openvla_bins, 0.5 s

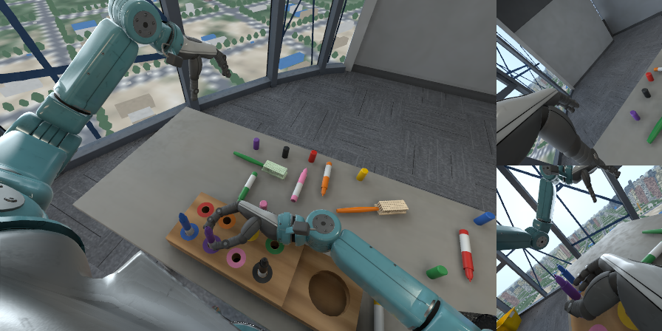R -71 147 468, -87 47 -16, -46 -64 61, 30, tips 15 24 124, 21 69 125, 4 69 125. L -98 -214 583, 10 55 83, -67 66 -35, 96, tips 15 12 123, 21 -106 124, 4 -106 125. Base. Head 32 51. Camera 537, 0 -63 -77

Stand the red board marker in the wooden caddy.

144 118 121 133 130 124 92 128 127 128 128 130 128 128 130 128 128 128 128 128 128 128 255 128 128 128 128 128 128 128 128 128 128 128 128 128 128
